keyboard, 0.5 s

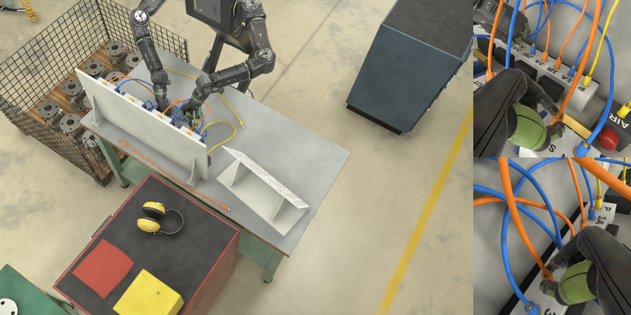R -342 1688 1115, -55 69 -47, 79 26 -55, 2, tips 13 34 125, 16 57 126, 7 45 62, -10 43 56, -22 42 51. L -149 1529 988, -3 67 -74, 63 -57 -53, 3, tips 15 -34 124, 16 -58 125, 6 -45 63, -10 -43 56, -22 -42 51. Base. Camera 2550, 3 88 48, 100 -3 0

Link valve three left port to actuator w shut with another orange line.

R> a4 s7 x2 thumb 0 7 -4 index 2 -8 -5 L> a4 s7 x2 thumb 0 -1 0
